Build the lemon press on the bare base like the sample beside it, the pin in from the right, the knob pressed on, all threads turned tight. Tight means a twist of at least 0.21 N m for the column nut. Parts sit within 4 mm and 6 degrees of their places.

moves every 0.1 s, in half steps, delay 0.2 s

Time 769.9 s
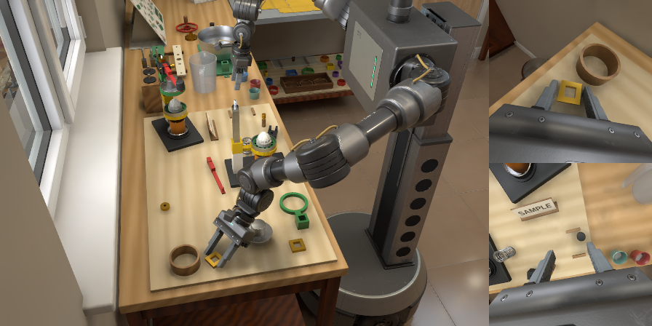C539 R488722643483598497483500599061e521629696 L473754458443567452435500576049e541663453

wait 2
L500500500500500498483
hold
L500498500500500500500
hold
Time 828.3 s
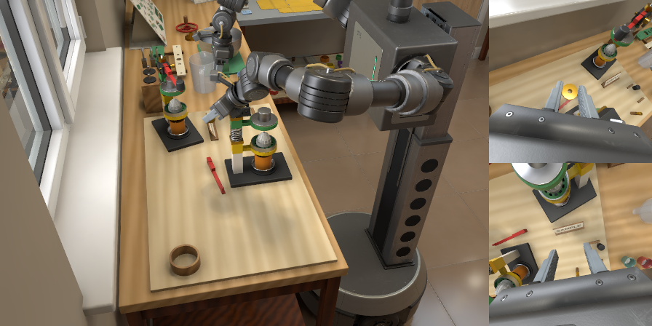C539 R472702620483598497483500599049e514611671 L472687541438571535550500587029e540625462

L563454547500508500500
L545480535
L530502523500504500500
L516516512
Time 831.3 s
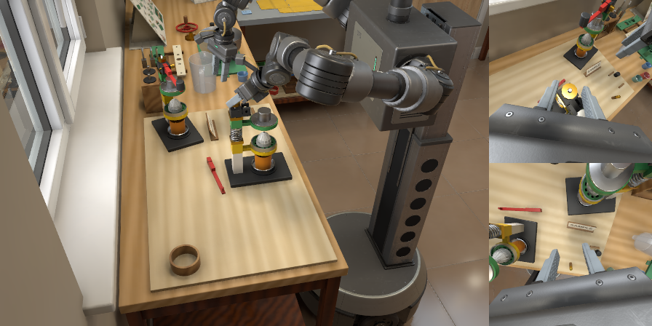C539 R476692604486599498438493578044e515603657 L489683553442571540557499582044e540617467

R521466427510416494500e521466427 L546488371497494495500
R521466425510416494500 L545512358497494493500
R519470426507416495500 L540528359495494493500e595540397
R518472428505416495500 L537538363495494493500e599550406
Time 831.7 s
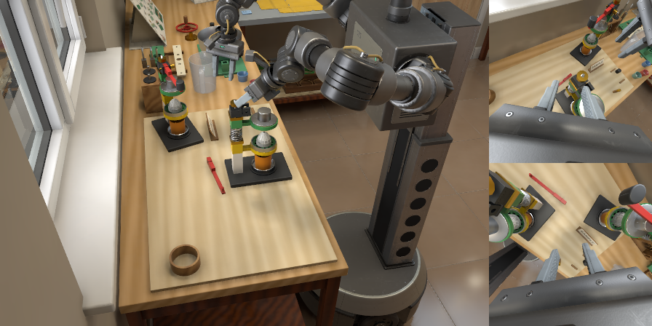C539 R480684589490600498405491530044e518596642 L496676536442572538555500584044e554613452

R521474427505416495500 L536542367495492493500e603550417
R522476421505416495500 L535546364495492493500
R524484411503416495500 L535548362495492493500
R525496409503420495500 L535550364496492491500
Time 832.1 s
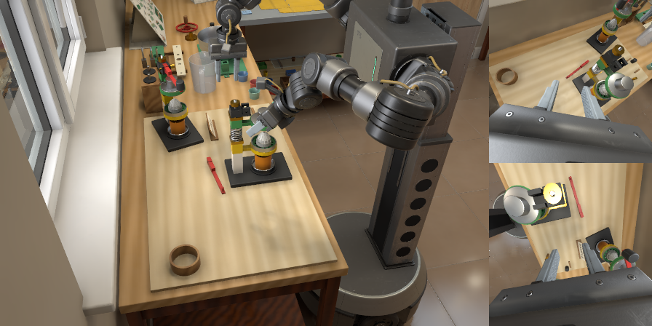C539 R484678574495600499404495472044e522592627 L504682509444576533551499586044e574623432

R522516423503432495500 L533550366495492493500
R516534440501446496500 L529548373495494495500
R507542469498470498500 L527542391495494495500
R502540490 L521532415
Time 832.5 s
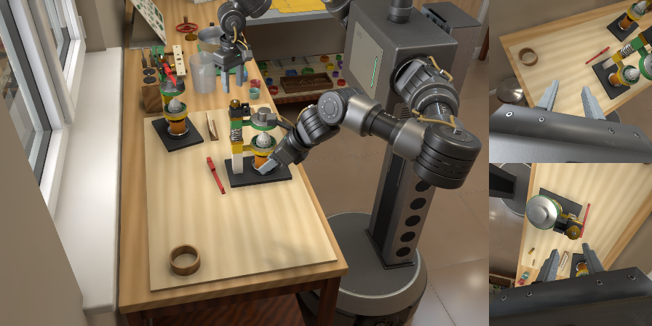C539 R489677557499600500433500426044e528592610 L511692481446579529546499589044e594636421

R500530502 L514522438497498497500
R499520504500500500500 L510512457498498498500
R500510502 L507504471
L506502481
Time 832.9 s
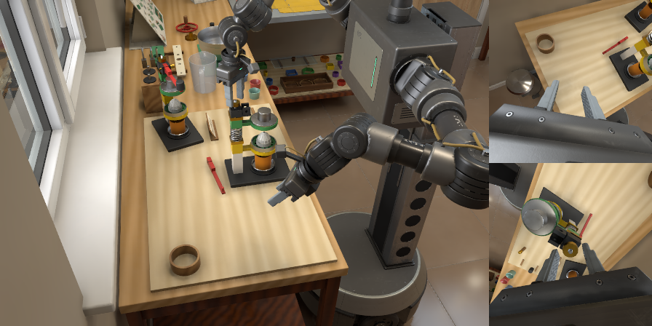C539 R490685553500600500443500418044e526596606 L516700462448581526544500590044e607644418

L502502490
hold
L500500502498500500500
hold
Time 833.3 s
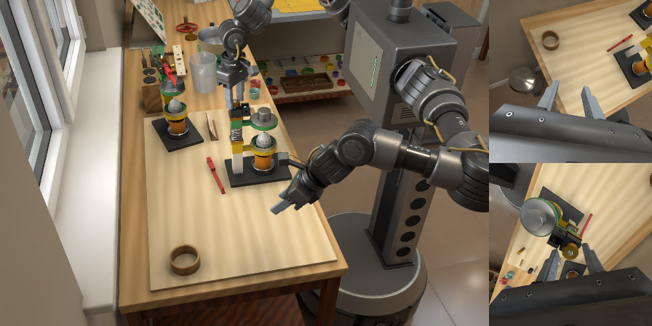C539 R490687553500600500444500417044e525597606 L517700457448582525543499590044e610646417

hold
R500500500500500500478
hold
R500500500
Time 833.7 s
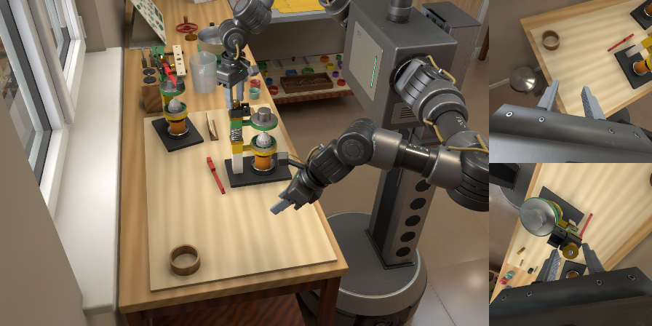C539 R490687553500600500444500417044e525597606 L517700457448582525543500590044e610646418

hold
hold
R500500500500500500492
R500500500500526500500
R500500500500572500500
